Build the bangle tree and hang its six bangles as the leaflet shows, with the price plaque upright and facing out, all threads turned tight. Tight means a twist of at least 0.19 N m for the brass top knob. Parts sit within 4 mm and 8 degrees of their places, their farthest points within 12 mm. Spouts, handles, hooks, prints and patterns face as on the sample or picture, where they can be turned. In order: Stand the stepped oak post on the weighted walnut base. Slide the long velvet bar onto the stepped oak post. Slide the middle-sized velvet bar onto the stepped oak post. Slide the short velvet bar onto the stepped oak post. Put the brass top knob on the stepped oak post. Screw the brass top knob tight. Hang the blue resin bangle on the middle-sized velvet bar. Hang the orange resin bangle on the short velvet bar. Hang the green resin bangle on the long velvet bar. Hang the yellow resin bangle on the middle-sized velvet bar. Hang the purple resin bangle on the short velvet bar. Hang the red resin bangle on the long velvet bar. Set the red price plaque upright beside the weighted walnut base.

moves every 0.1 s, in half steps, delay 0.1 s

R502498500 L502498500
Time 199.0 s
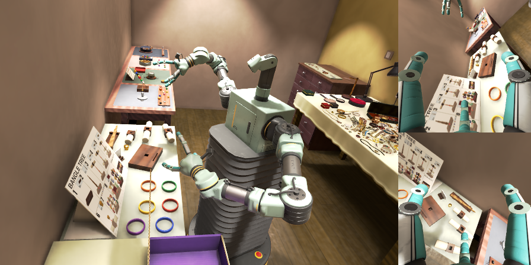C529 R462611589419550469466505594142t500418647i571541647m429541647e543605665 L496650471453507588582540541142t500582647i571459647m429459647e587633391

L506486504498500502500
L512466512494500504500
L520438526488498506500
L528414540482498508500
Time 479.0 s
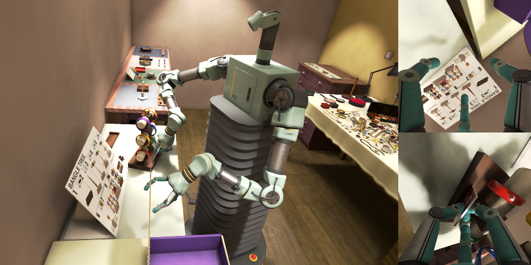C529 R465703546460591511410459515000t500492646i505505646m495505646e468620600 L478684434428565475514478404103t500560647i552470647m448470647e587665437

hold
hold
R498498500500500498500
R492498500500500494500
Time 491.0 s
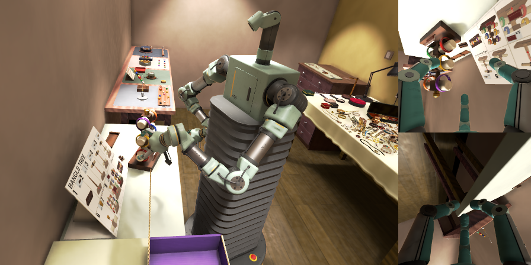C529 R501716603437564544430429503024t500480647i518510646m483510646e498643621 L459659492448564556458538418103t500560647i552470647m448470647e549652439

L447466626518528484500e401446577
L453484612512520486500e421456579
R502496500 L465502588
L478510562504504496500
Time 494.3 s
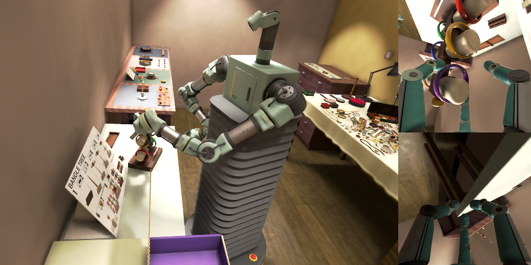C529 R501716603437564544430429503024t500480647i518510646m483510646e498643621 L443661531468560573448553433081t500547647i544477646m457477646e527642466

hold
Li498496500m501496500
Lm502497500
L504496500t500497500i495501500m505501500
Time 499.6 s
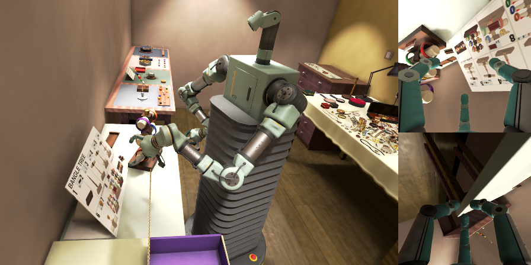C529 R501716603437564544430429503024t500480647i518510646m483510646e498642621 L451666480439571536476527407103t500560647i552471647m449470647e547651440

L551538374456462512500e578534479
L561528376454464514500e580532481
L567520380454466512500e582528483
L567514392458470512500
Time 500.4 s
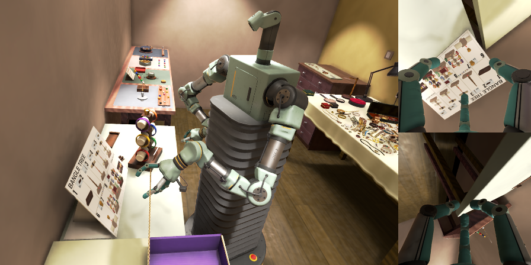C529 R501716603437564544430429503024t500480647i518510646m483510646e497642621 L469675439427565479511481403103t500560647i552471647m449470647e575660431

L508500484
hold
hold
hold
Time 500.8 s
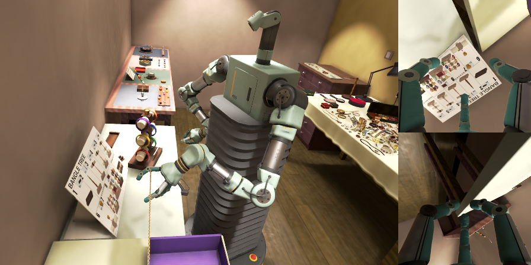C529 R501716603437564544430429503024t500480647i518510646m483510646e497642621 L470675437427565478512479403103t500560647i552471647m449470647e576660430

hold
hold
hold
hold
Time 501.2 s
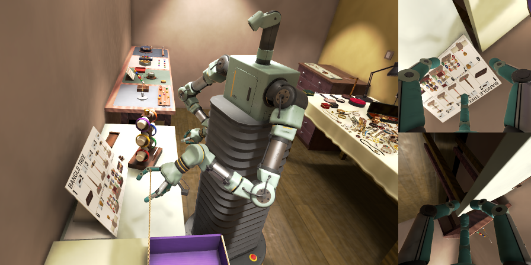C529 R501716603437564544430429503024t500480647i518510646m483510646e497642621 L470675437427565478512479403103t500560647i552471647m449470647e576660430

hold
hold
hold
hold
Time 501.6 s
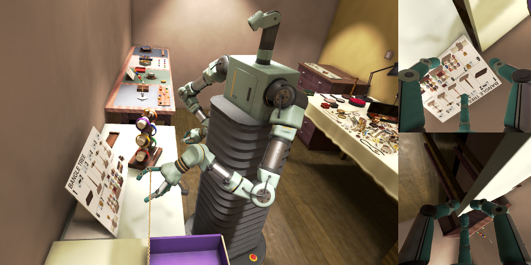C529 R501716603437564544430429503024t500480647i518510646m483510646e497642621 L470675437427565478512479403103t500560647i552471647m449470647e576660430

done
